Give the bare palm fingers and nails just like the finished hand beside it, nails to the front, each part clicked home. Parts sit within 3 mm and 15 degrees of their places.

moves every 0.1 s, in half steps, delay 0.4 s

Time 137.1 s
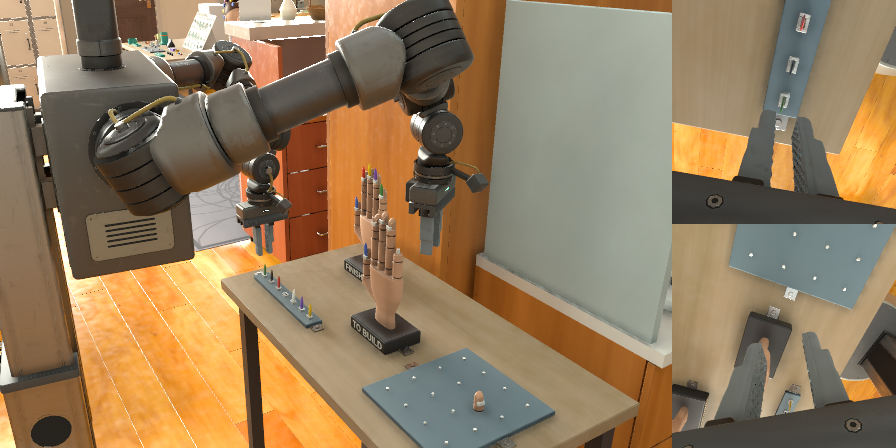C522 R541623516500600500460500408030e527525463 L454666607500600500415500448015e431563654

R537588435501450498500e513572454
R536588436501450498500e509572458
R535590438500452500500e506570466
R532584446500456500500e504566472
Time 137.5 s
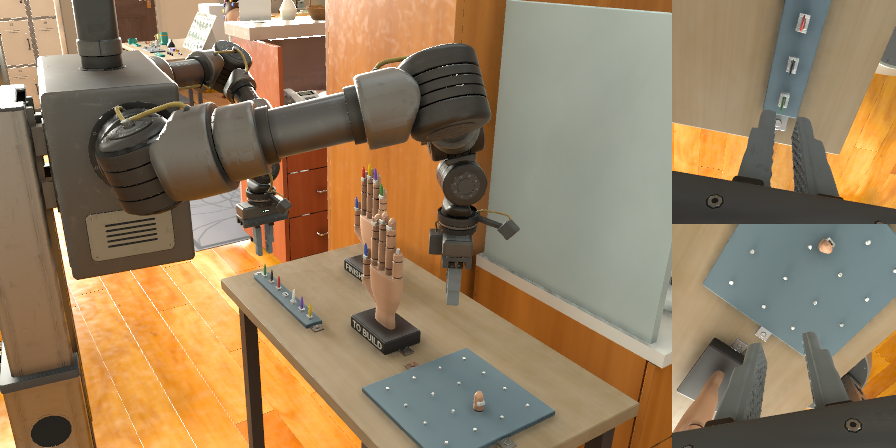C522 R550641501499600500492500400030e532538452 L454666607500600500415500448015e431563654

R526576456501462498500e502562477
R516556474501472498500e500548487
R507538488500484500500
R503518499500492500500
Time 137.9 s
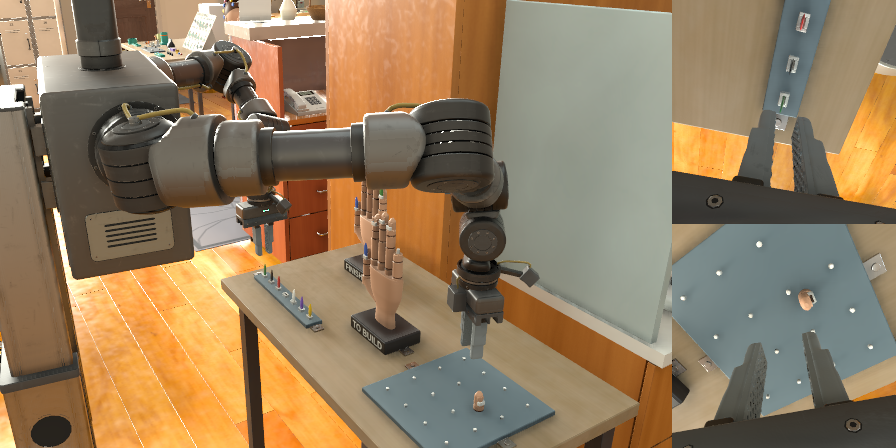C522 R557659489499600500526500403030e534553444 L454666607500600500415500448015e431563654

R500508500
hold
hold
R498528499501500498500
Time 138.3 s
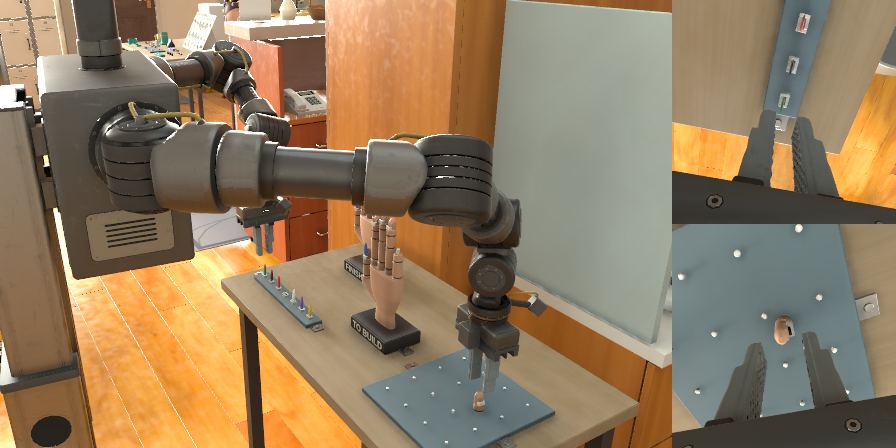C522 R560669484499600500542500409030e534563441 L454666607500600500415500448015e431563654

R498554499501498498500
R496558499
R500540500500498500500
R500520500
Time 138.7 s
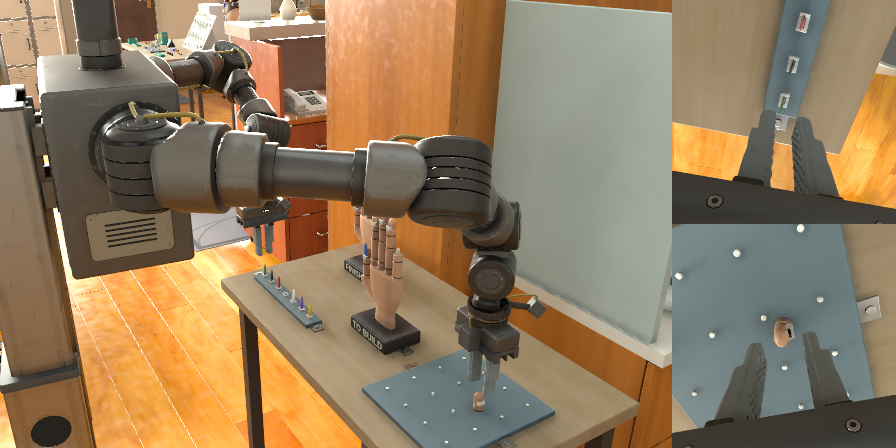C522 R560670484500600500543500410030e534564442 L454666607500600500415500448015e431564654

hold
hold
R500500500500500500470
hold
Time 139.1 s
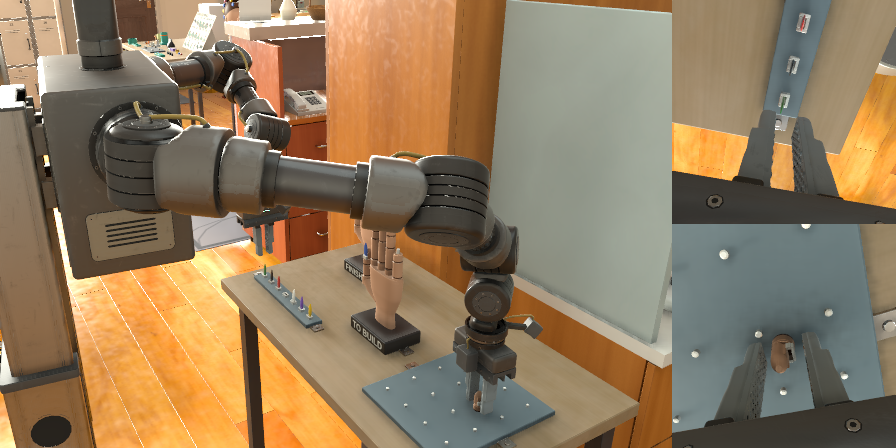C522 R560680484500600500544500410030e534570444 L454666607500600500415500448015e431564654

R500500500
hold
hold
hold
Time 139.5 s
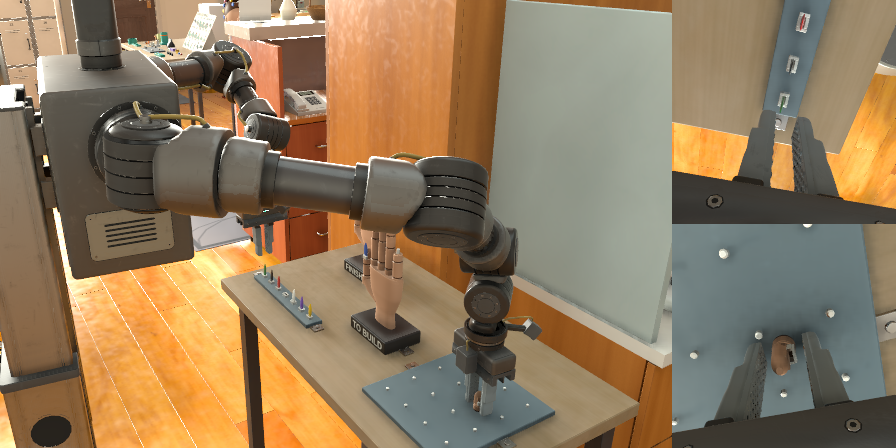C522 R560680484500600500544500410023e534571444 L454666607500600500415500448015e431564654

R495476509500508500500
R489450519500518500500
R481424536500532500500
R470416547500542500500
R467412556500548500500
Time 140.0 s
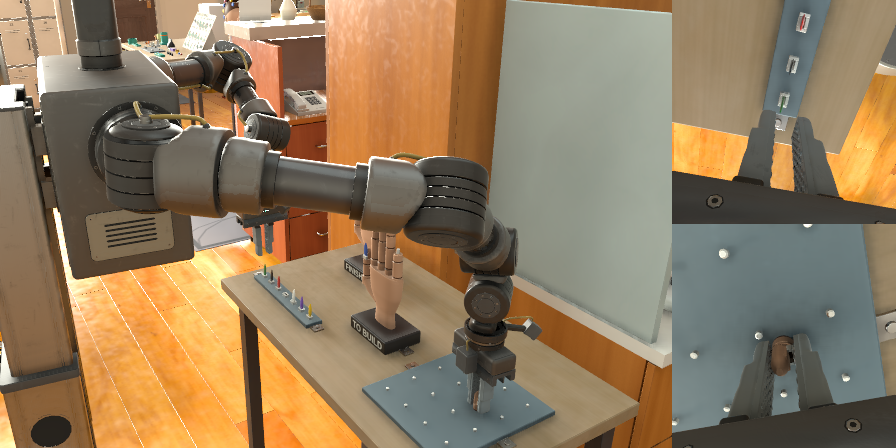C522 R559680484500600500544500410017e534571444 L454666607500600500415500448015e431564654

R466414560499550502500e502452529 Le500502500
R464416564499550502500
R463418561499550502500
R462418563500550500500
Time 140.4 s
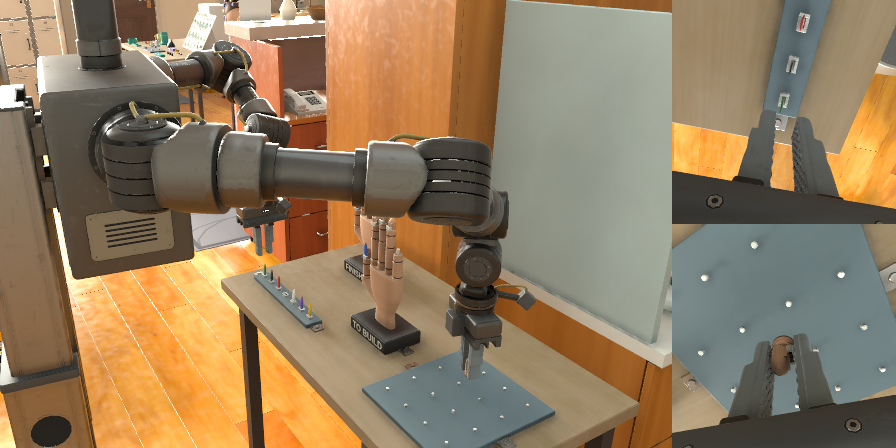C522 R555665491501600500521500402017e534564443 L454666607500600500415500448015e431564654

R462418563500550500500e494442547
R461420567500550500500e488428562
R461420567499550502500e484424562
R460422569499550502500e480432561
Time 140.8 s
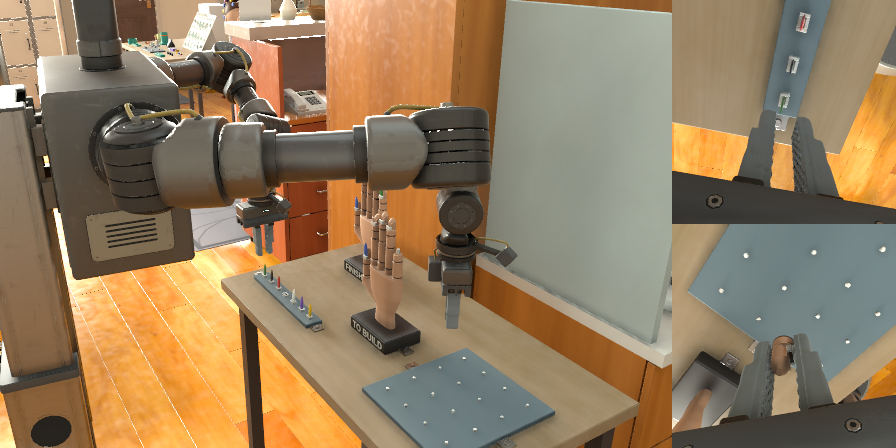C522 R548648504500600500486500401017e534555449 L454666607500600500415500448015e431564654

R460422569499550502500e476436561
R460426569500550500500e469434561
R460428569500548500500e466436560
R462438565500544500500e469452555
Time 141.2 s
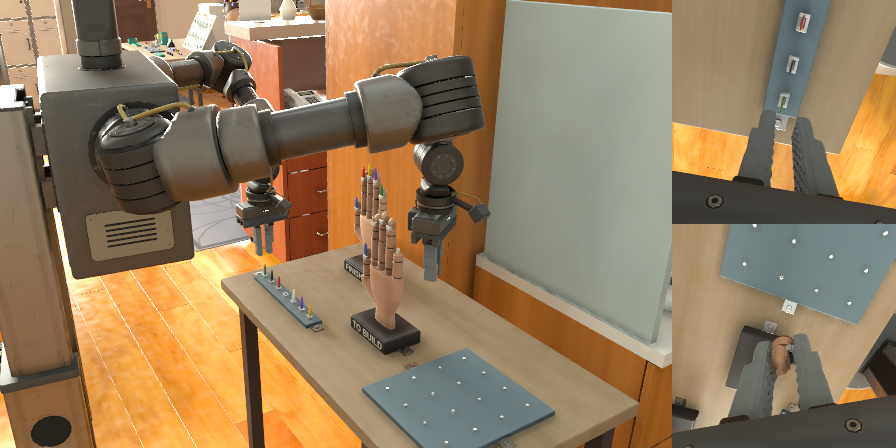C522 R540632517500600500453500412017e532542459 L454666607500600500415500448015e431564654

R466452560502538501500e471462549
R476478542502528501500e480480537
R487502523500518500500e489494524
R495510507e498504512
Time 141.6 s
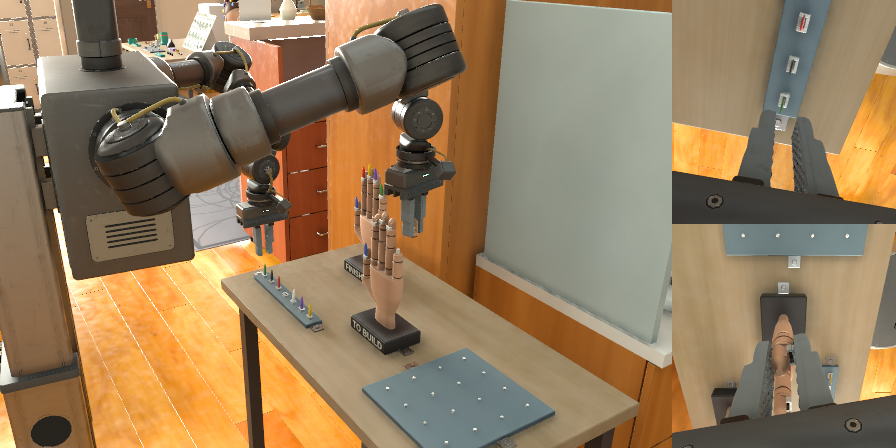C522 R532617531500600500426500432017e526529472 L454666607500600500415500448015e431564654

R499506502e499500504
hold
hold
hold
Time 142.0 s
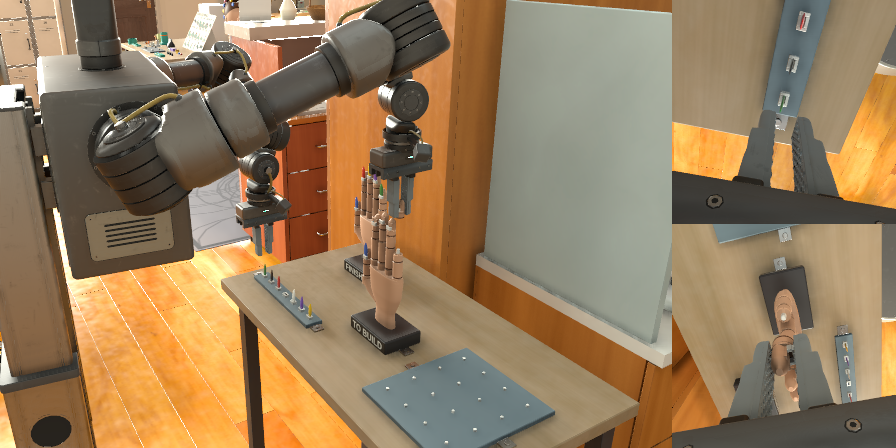C522 R528613539500600500415500447017e522524480 L454666607500600500415500448015e431564654

R500524500
R503548499
R503564499
R502560501
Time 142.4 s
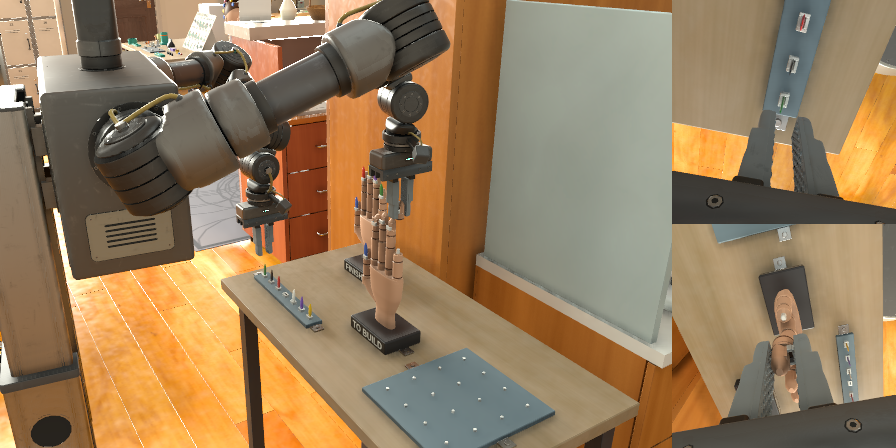C522 R528614539500600500415500447017e522524480 L454666607500600500415500448015e431564654

R498552499
R498542499
R498532499
R500530500
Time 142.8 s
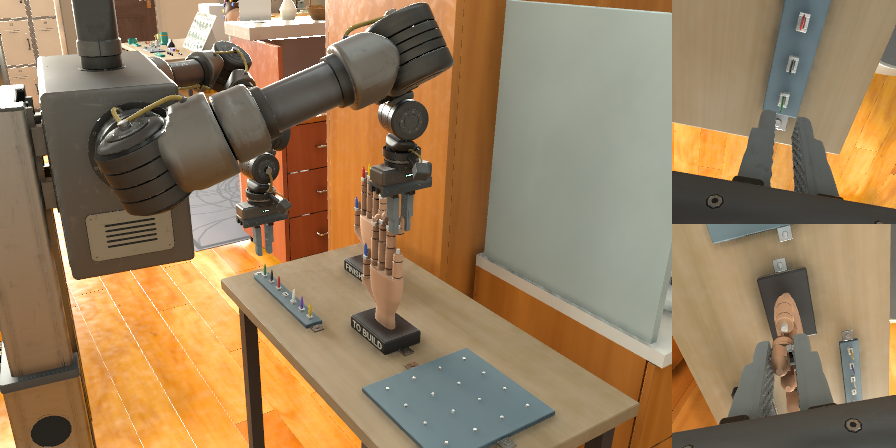C522 R528623539500600500415500447017e524529482 L454666607500600500415500448015e431564654

R501526498
R501524498
R501520498
R501516498
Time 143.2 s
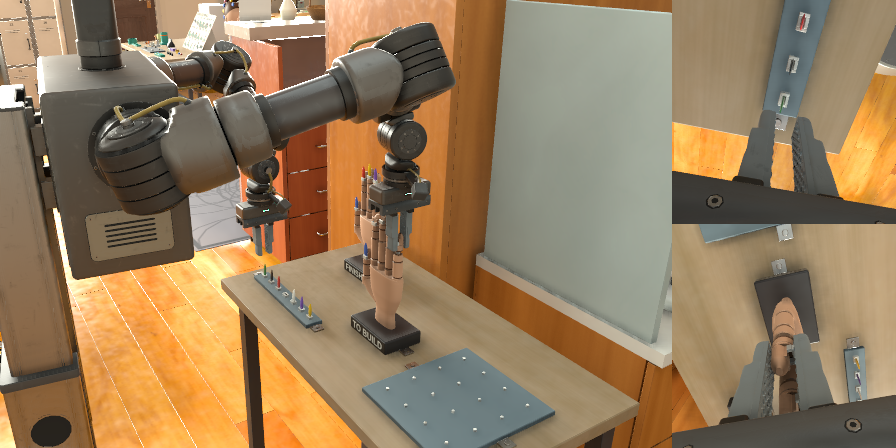C522 R528631539500600500415500447017e525536483 L454666607500600500415500448015e431564654

R501510498
R501502498
R501500498
hold
hold
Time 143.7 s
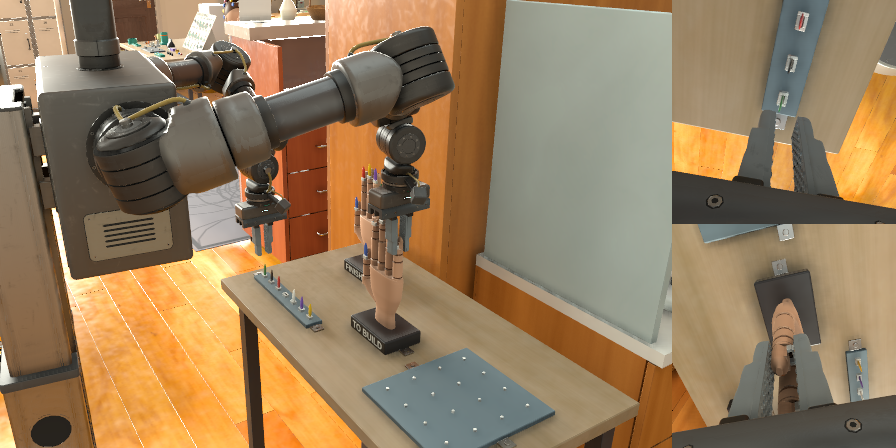C522 R528632539501600500415501447017e526537483 L453666607500600500415500448015e431564654

R501500498500500500513
hold
hold
hold
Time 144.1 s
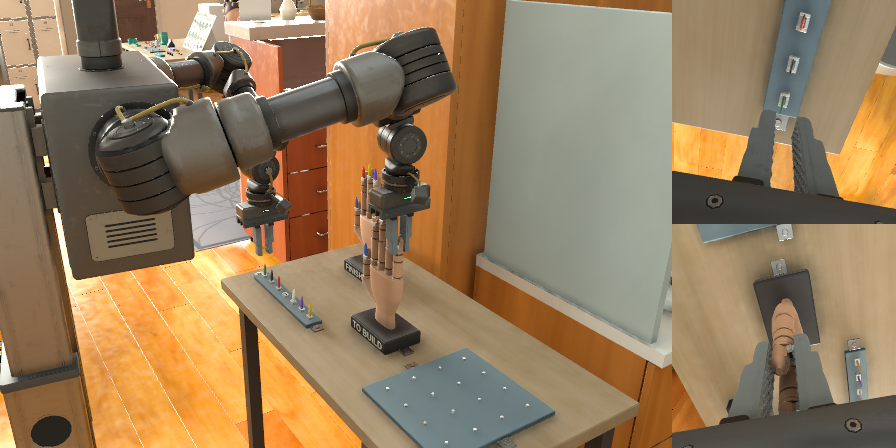C522 R528632539500600500415500447017e526537483 L454666607500600500415500448015e431564654

R500494500
R499474502e494476500
R499448502e489458494
R498418499e484442490
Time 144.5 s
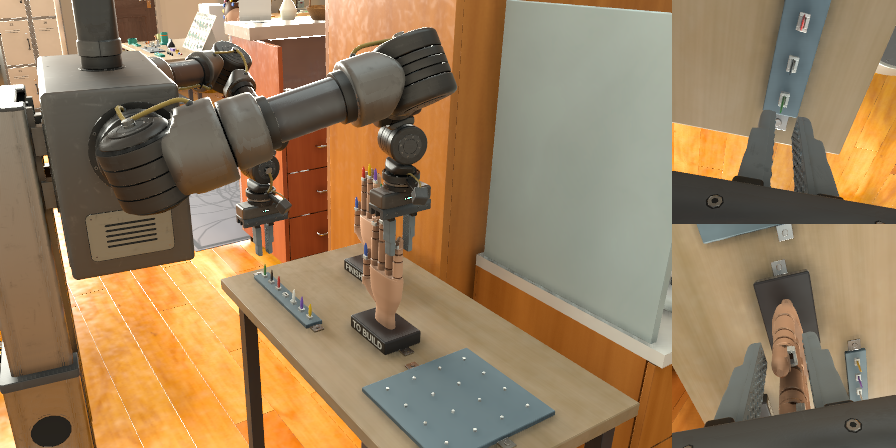C522 R528632539500600500415500447030e526537483 L454666607500600500415500448015e431564654

R498406493e483438481
R502420465
R504454431
R507486405
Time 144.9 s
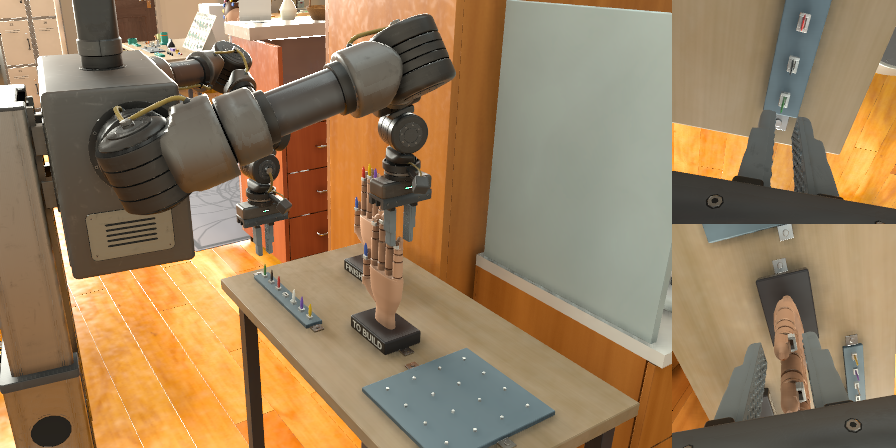C522 R528626539500600500415500447030e525533482 L454666607500600500415500448015e431564654

R509504393500502500500
R508516390e515502399
R505518391e511506400
R503522397e506510400
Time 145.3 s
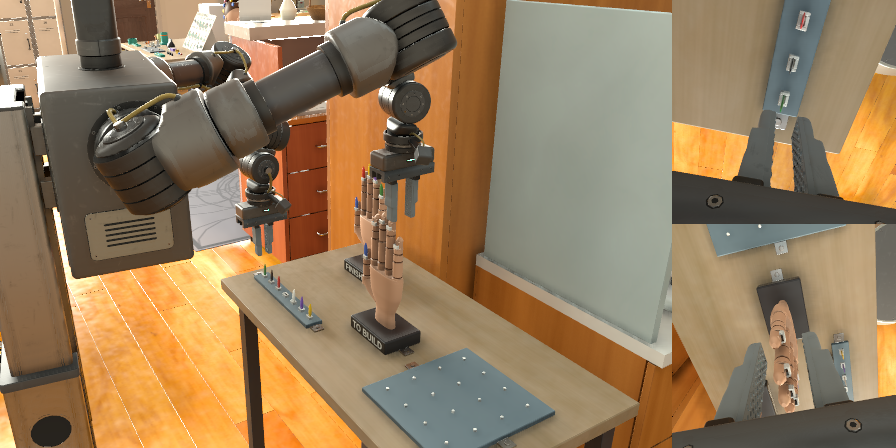C522 R528612530501600500415500447030e523523474 L454666608500600500415500448015e431564654

R503526399499500502500e502518405
R506530408e501520415
R506530419
R504530448
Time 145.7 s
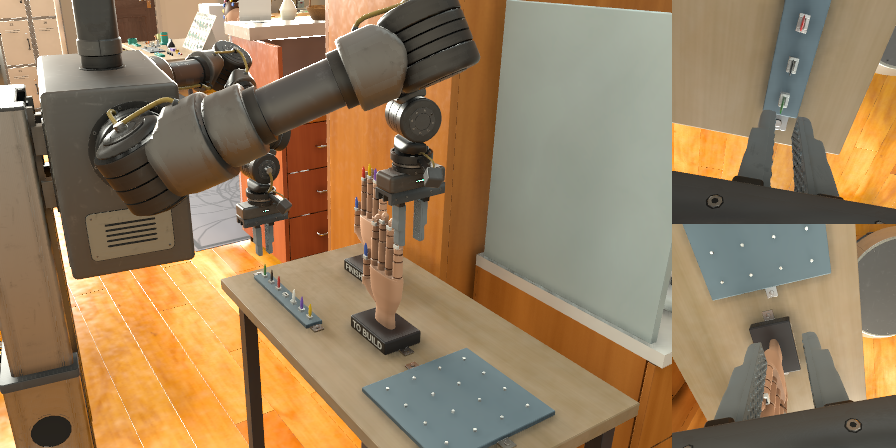C522 R530615508501600500415501448030e527523453 L454666607500600500415500448015e431564654

R501528473
R498516493
R500506500
R500500500
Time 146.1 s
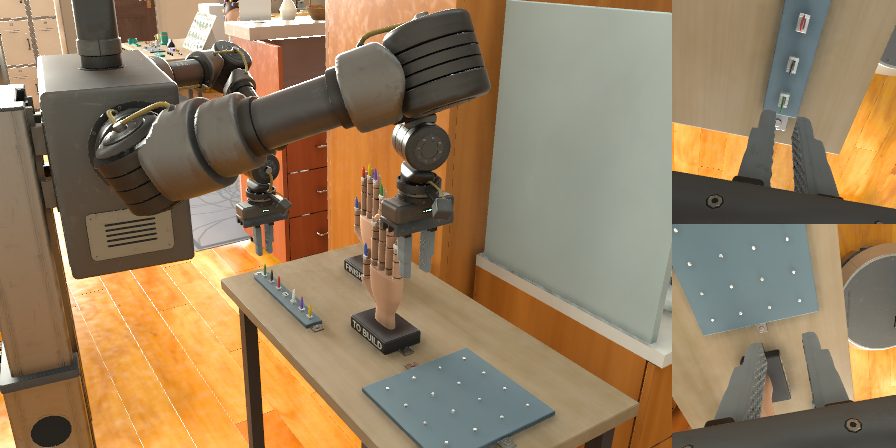C522 R531621490500600500415500448030e527527436 L454666607500600500415500448015e431564654

hold
hold
hold
L500528500
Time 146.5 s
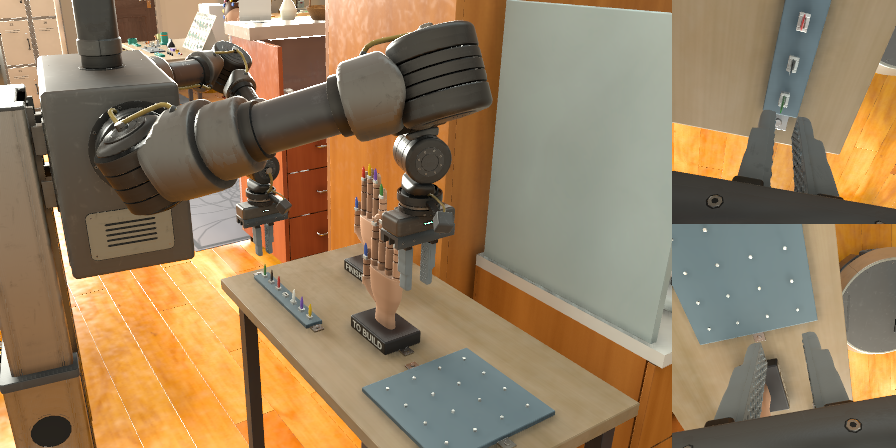C522 R531624489500600500415500448030e527530433 L454666608500600500415500448015e431564654

L500552500
L498556499
L500538500
hold
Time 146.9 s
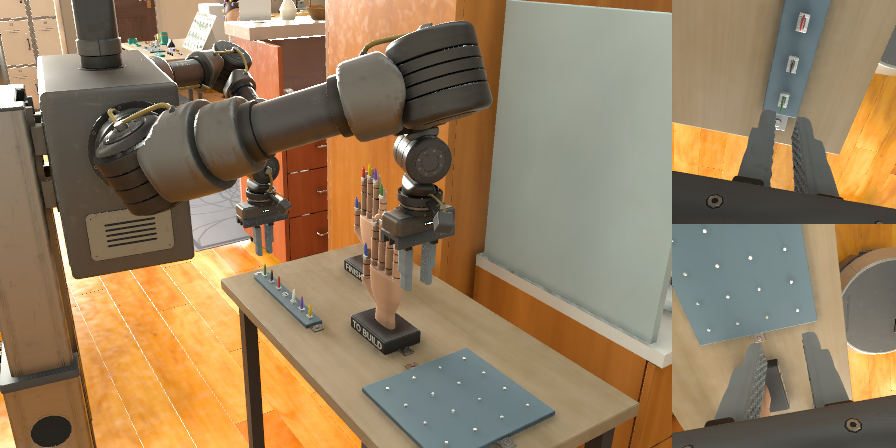C522 R531624488500600500415500448030e527530433 L454666607500600500415500448015e431564654

L500506500
L498500499
L498500499500500500497
hold
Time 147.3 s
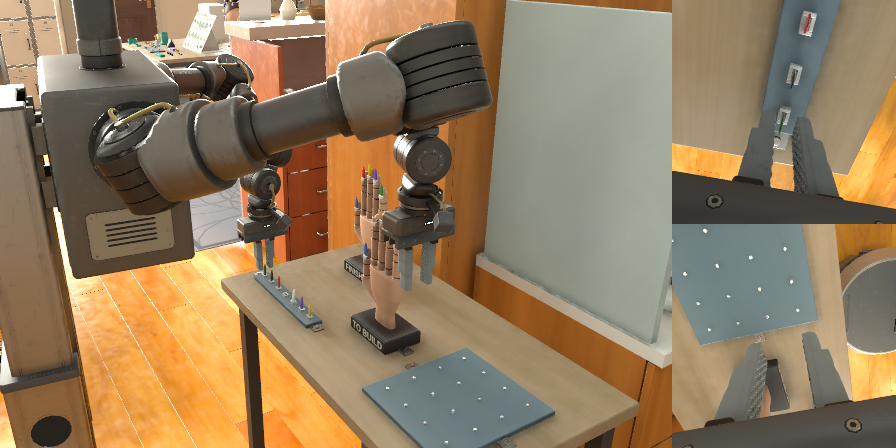C522 R531624489500600500415500448030e527530433 L454676607500600500415500448015e431571653

hold
hold
L500500500500500500497
hold
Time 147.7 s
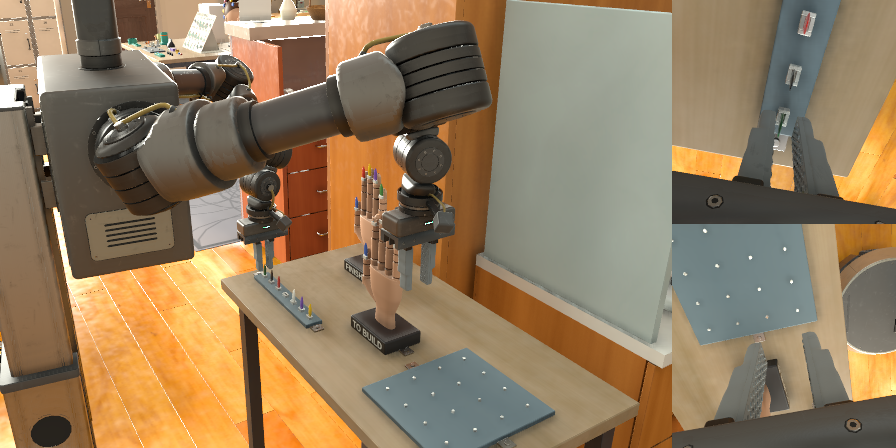C522 R531624489500600500415500448030e527530433 L454676607500600500415500448015e431572653

L500500500500500500497
hold
hold
hold
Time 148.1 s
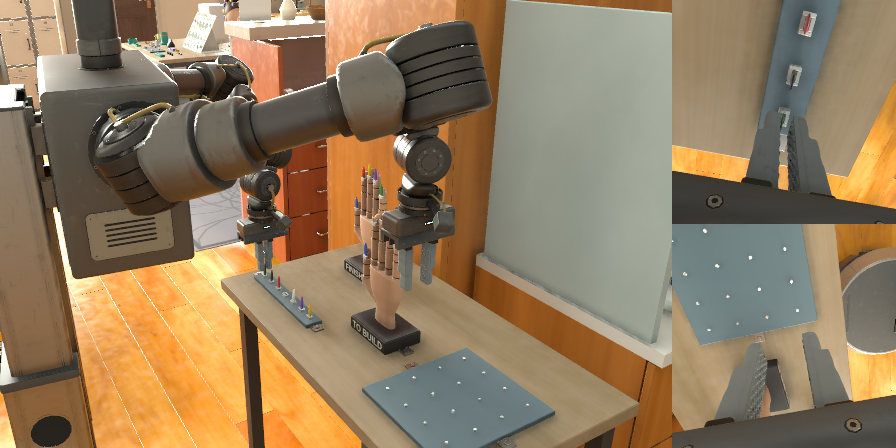C522 R531624489500600500415500448030e527530433 L454676607500600500415500448008e431572653

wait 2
L500470500
L503440497e506450502
L517412483
L531402467501500498500
L549404452
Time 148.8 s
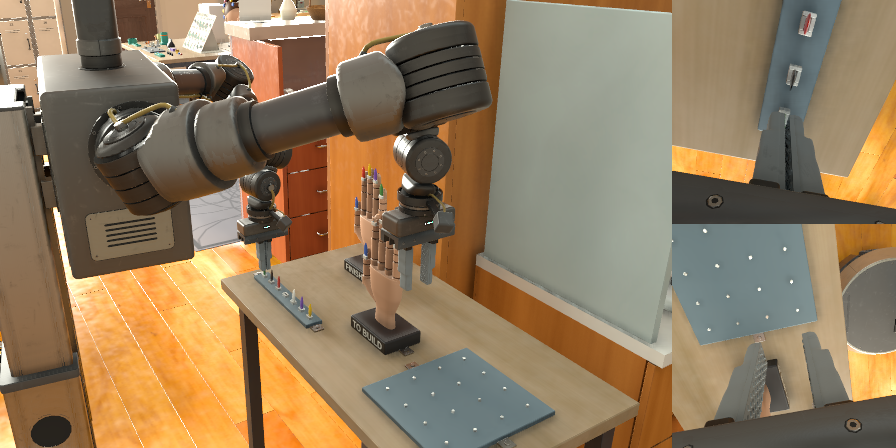C522 R531624489500600500415500448030e527530433 L454676607500600500415500448002e431572653

L559412443503500499500
L566420437503500499500
L567424433e569430433
L568428431501500498500
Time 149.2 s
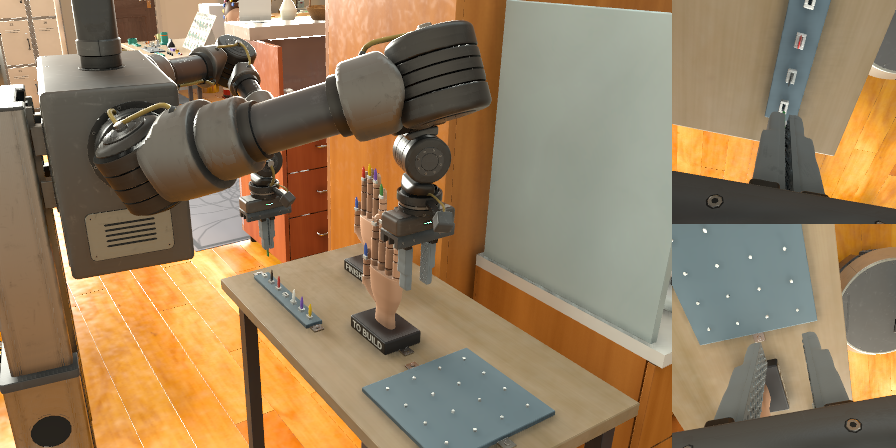C522 R531624489500600500415500448030e527530433 L458658603502600500415501448002e434560652

L571430428501500496500
L572434426
L574436425501500498500
L576438425501500496500
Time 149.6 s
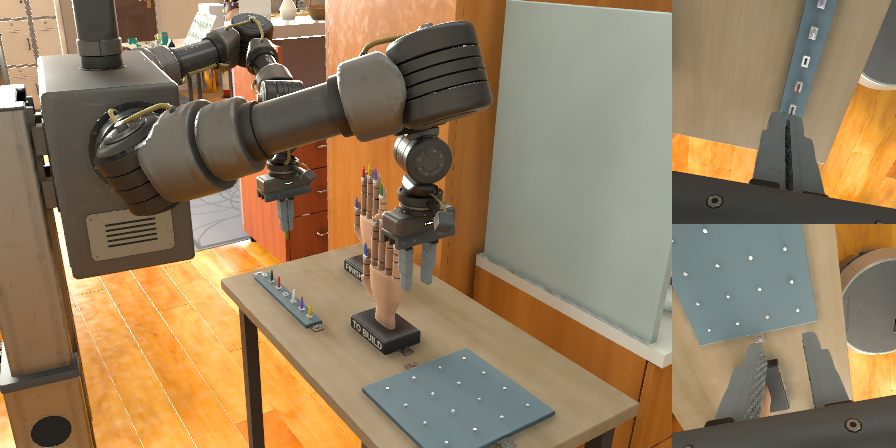C522 R531624489500600500415500448030e527530433 L471642590502600502415503448002e448546641

L576440425e539454416
L574444425501500496500
L577446424
L577448424501500496500e526452399
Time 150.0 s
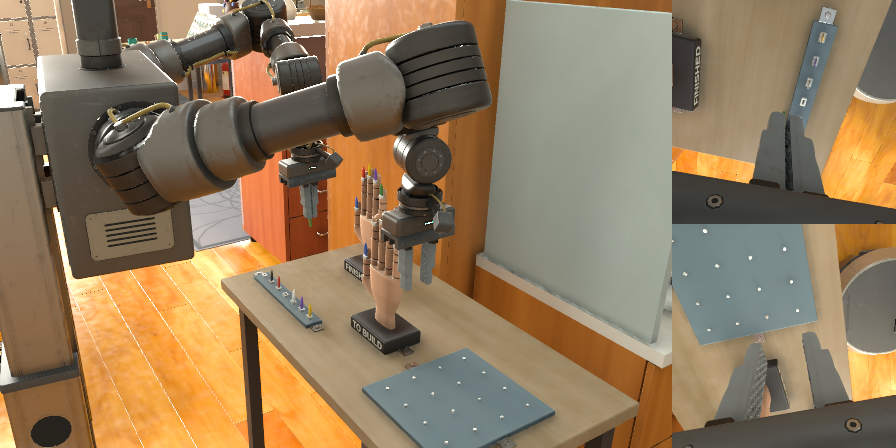C522 R531624489500600500415500448030e527530433 L486628575504600503415505448002e459535626

L580450421e523452389
L581452419501500496500e521466389
L578460420501500496500e522488393
L573472427e519498396
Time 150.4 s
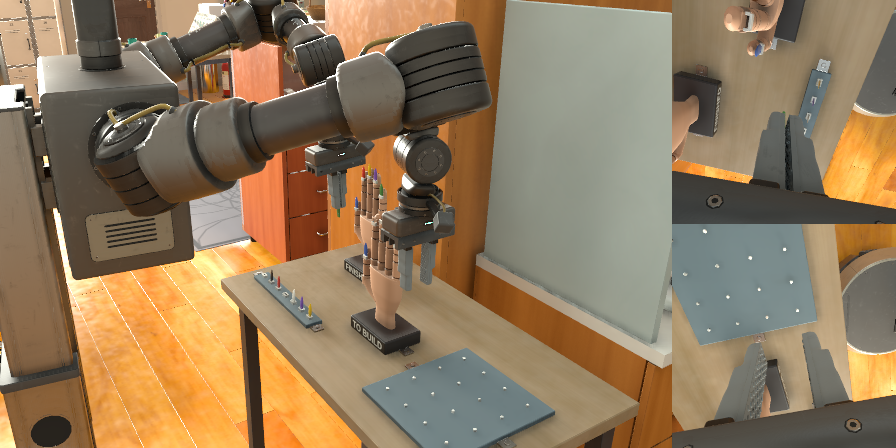C522 R531624488500600500415500448030e527530433 L501617560506600503415507448002e466527609

L563486438501500496500
L543504458
L522516480
L508518496
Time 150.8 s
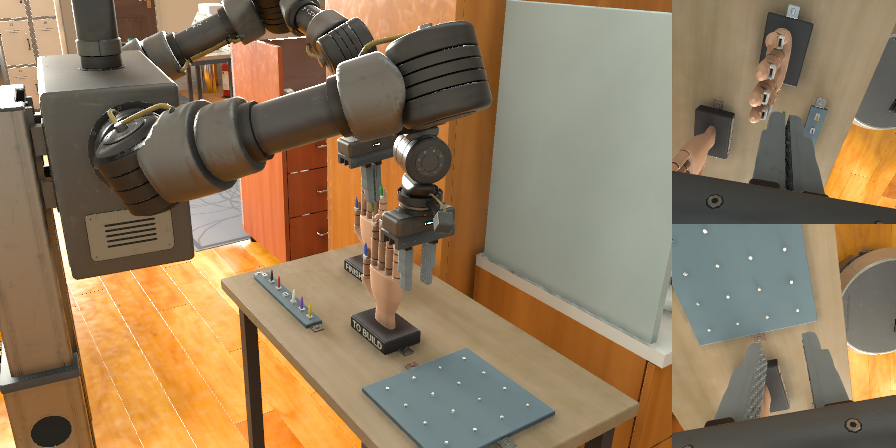C522 R531624488500600500415500448030e527530433 L517608544508600505415509448002e471520586

hold
hold
hold
hold
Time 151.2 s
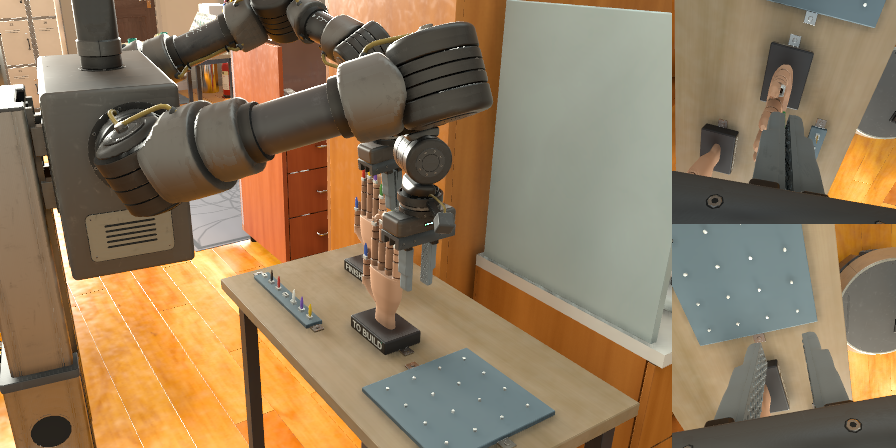C522 R531624488500600500415500448030e527530433 L525609536508599506415510448002e474523572

L504536501500500500497
L509568503
L507570505
L507542505500500500507
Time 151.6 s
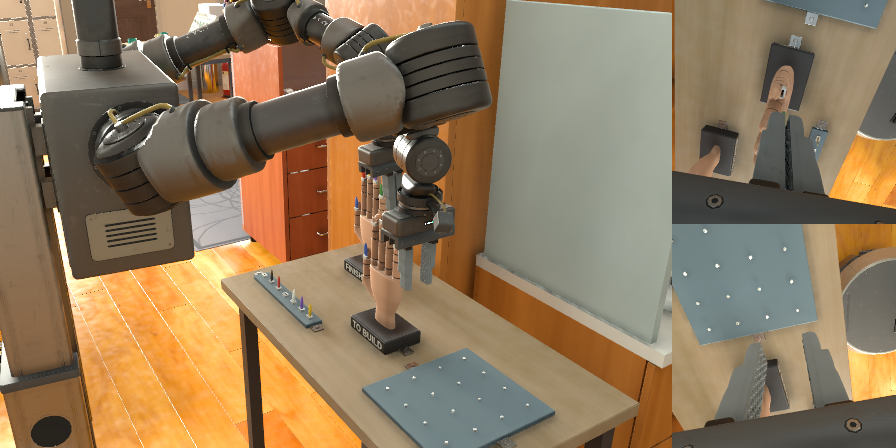C522 R531624489500600500415500448030e527530433 L525609536509599505415510448002e474523572

L502520501
L500512500
L499508502
L501508503
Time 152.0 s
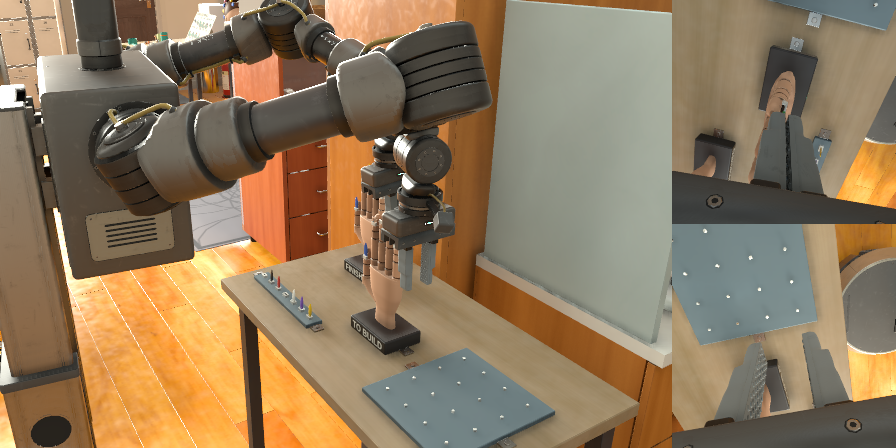C522 R531624489500600500415500448030e527530433 L526620537509599505415510448001e477530572

hold
hold
hold
hold
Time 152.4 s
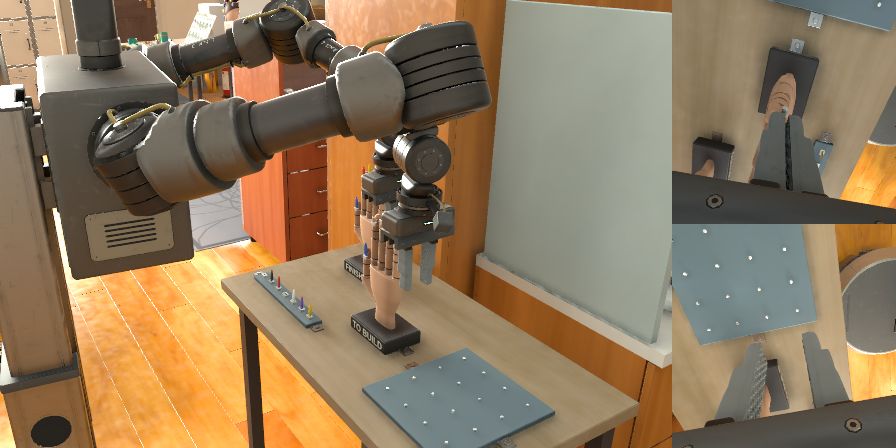C522 R531624488500600500415500448030e527530433 L527623537509599505415510448002e477533572

L500500500495500509490
L501500503489500517500
L501502503490500516500
L502504501
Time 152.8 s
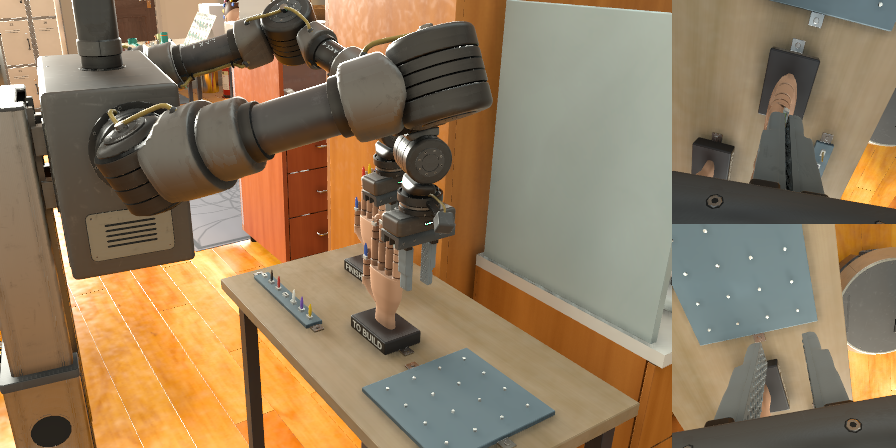C522 R531624488500600500415500448030e527530433 L527623537509599505415510448002e477533572

L500506500
L498508499
L498512499
L500514500
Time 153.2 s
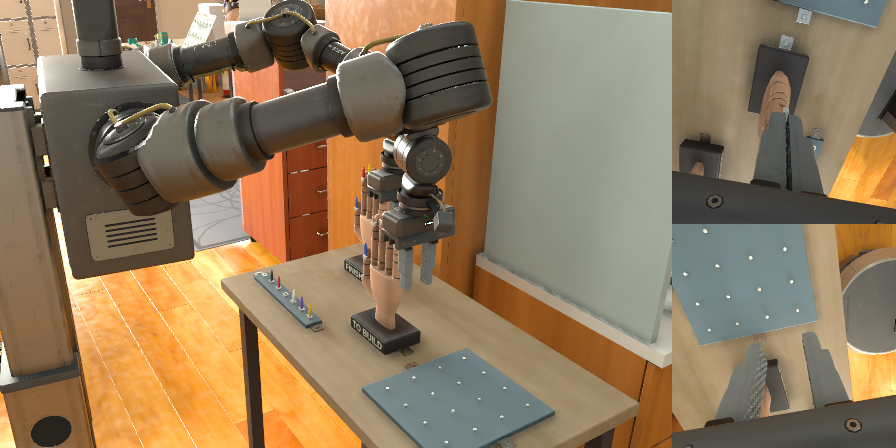C522 R531624489500600500415500448030e527530433 L527624537500600500415500448001e478535572

L500514500
hold
L500508500
L502504501
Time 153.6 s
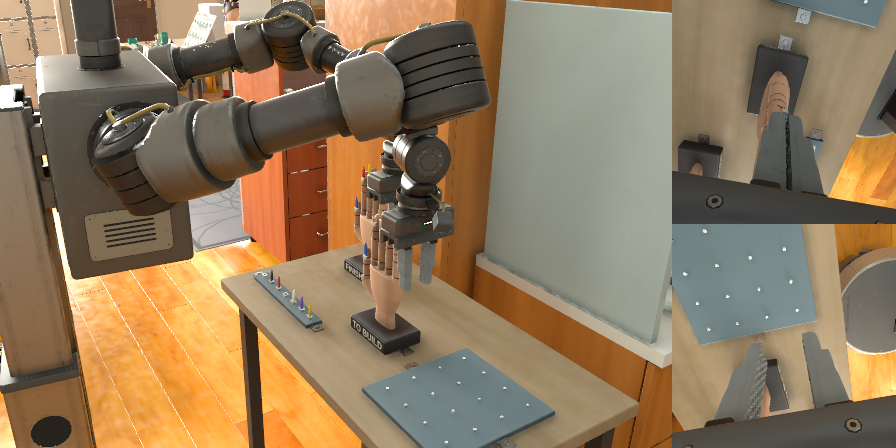C522 R530624488500600500415500448030e527530433 L527624537500600500415500448001e478536572

hold
L500502500
hold
hold
